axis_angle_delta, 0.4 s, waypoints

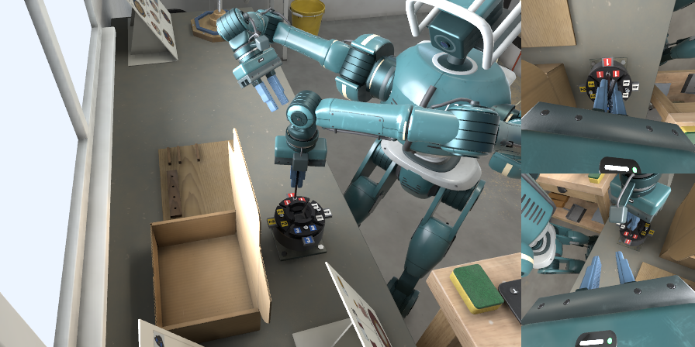R 337 -275 277, 0 71 -70, 100 0 0, 28. L 419 -138 163, 0 0 -100, -63 77 0, 5. Base. Camera 985 250 878, -52 -47 -71, -68 74 2

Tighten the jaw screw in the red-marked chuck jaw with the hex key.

right position: 0.0 0.0 0.0
left position: 0.0 0.0 -0.1; rotation: 0.00 0.01 -1.00 50.2; gripper: 0.0
